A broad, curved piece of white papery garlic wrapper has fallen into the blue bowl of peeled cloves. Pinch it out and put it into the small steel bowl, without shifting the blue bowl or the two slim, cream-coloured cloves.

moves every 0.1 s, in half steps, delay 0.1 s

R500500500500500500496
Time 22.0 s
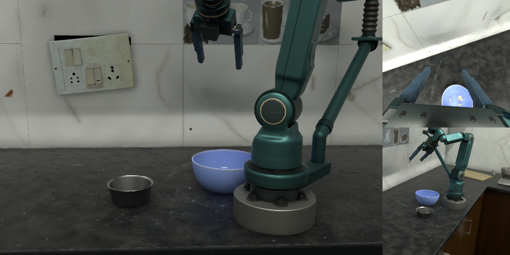C513 R519518491514574566593513465080

R500504497497502500500
R499510494494502501477
R498526482489508502500
R497548466482512502477
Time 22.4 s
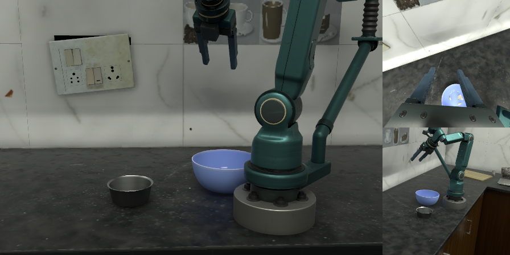C513 R519519490515575564592513464056

R496574450474518501500
R497594439471520499486
R499610433470522498500
R504620429470522498500
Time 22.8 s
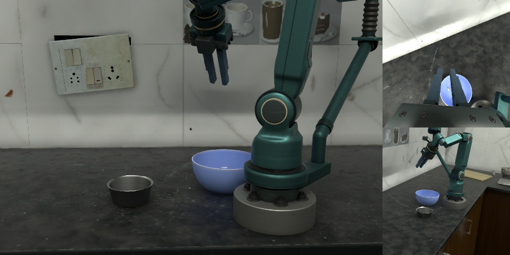C513 R518532482521583552588507454018

R510628431471524496500
R512630435472524495500
R515620442471526492500
R513604451473526490497
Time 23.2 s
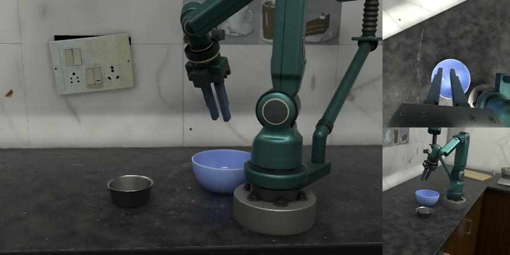C513 R519549473528588538583498444018

R513580465475524490500
R508556479478522489500
R505534489483518493500
R501518496489512495500
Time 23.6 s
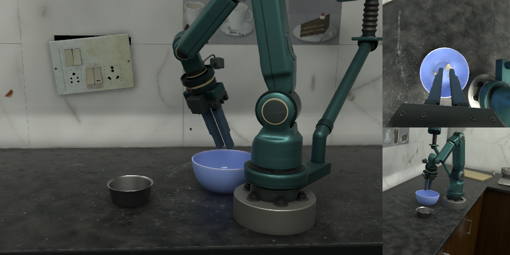C513 R521562468537590522574485435015

R501508498
R500502500497502498500
hold
hold
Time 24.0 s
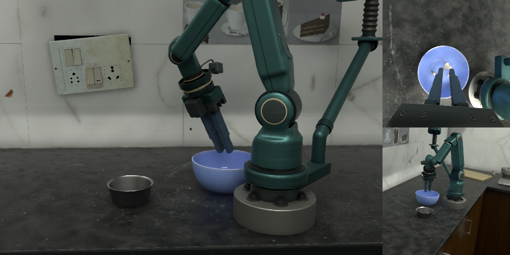C513 R521563467540590517571481432015

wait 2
R502500501499504502500
R502502501499506502500
R505508504498514503500
R506520505496518505500
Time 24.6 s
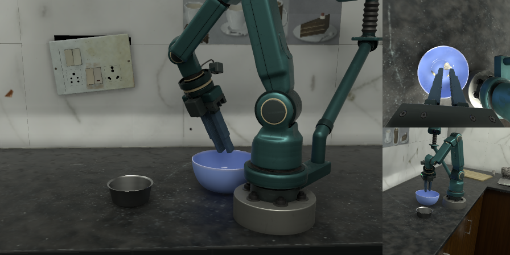C513 R521563467540591516570481431015

R511540508495522506500
R516560509495520506500
R519570508498516503500
R518570506
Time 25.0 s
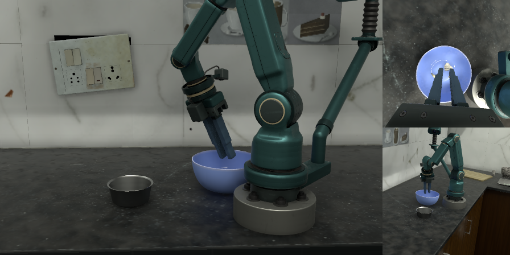C513 R523570469538592509563481424015

R513558502
R509546501
R504530501499500502500
hold
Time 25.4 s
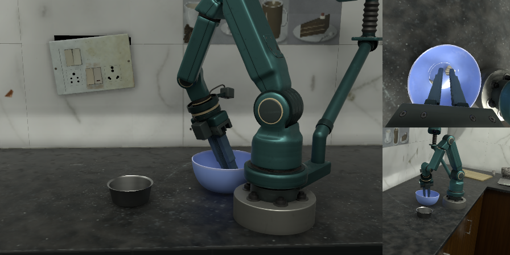C513 R525578469539592508561481423015

R502508501
hold
hold
R500500500500500500497
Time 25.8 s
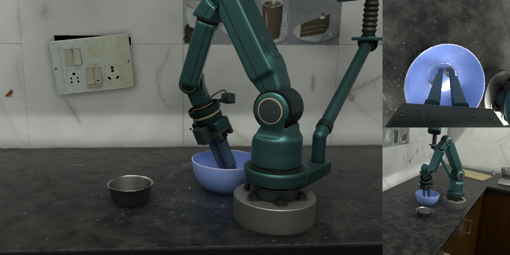C513 R526580469538592507561481423015

hold
R500500500500500500497
hold
R500500500500500500497
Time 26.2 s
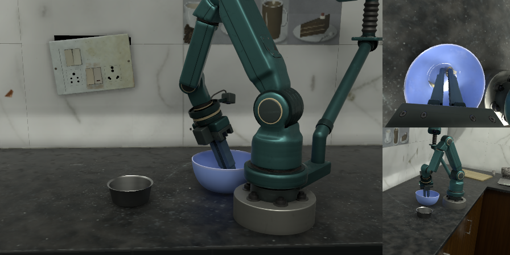C513 R526580469538592507561481423009

hold
R500500500500500500497
hold
hold
